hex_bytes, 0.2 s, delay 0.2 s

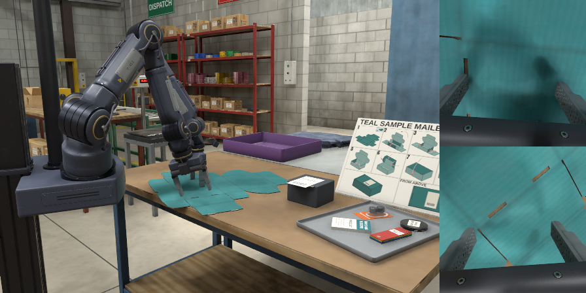R -94 400 1277, 27 96 10, 95 -25 -18, 94. L -100 428 1488, 0 100 0, 38 0 -93, 109. Base. Camera 443, 0 19 98, 100 2 0

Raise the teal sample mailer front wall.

85C6F07BE7FE80963E0D4800800800800800800017800800800
